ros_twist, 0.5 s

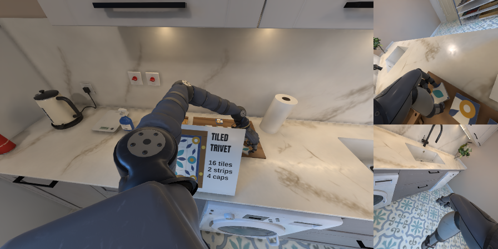R 425 -439 278, 0 0 -100, 100 0 0, 96, tips 15 -12 123, 21 106 124, 4 106 125, -13 107 122, -28 104 102. L 561 324 23, 0 0 -100, -50 86 0, 27, tips 15 -17 124, 15 -76 125, 7 -43 73, -10 -40 65, -21 -39 59. Base. Head 66 43. Camera 84 75 602, 30 67 -68, 91 -41 0

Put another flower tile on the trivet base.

right_twist: {linear: {x: 0.000, y: 0.000, z: 0.000}, angular: {x: 0.00, y: 0.00, z: 0.00}}
right_gripper: {position: 0.096}
right_thumb: {thumb_x: 0.000, thumb_y: 0.000, thumb_z: 0.000}
right_index: {index_x: 0.000, index_y: 0.000, index_z: 0.000}
right_middle: {middle_x: 0.000, middle_y: 0.000, middle_z: 0.000}
right_ring: {ring_x: 0.000, ring_y: 0.000, ring_z: 0.000}
right_little: {little_x: 0.000, little_y: 0.000, little_z: 0.000}
left_twist: {linear: {x: -0.015, y: 0.013, z: 0.061}, angular: {x: 0.00, y: 0.00, z: 0.02}}
left_gripper: {position: 0.012}
left_thumb: {thumb_x: 0.002, thumb_y: -0.011, thumb_z: -0.001}
left_index: {index_x: 0.000, index_y: 0.010, index_z: -0.003}
left_middle: {middle_x: 0.000, middle_y: 0.000, middle_z: -0.008}
left_ring: {ring_x: -0.002, ring_y: 0.000, ring_z: -0.008}
left_little: {little_x: 0.001, little_y: -0.002, little_z: -0.007}
cmd_vel: {linear: {x: 0.000, y: 0.000}, angular: {z: 0.000}}
head: {pan: 0.00, tilt: 0.00}
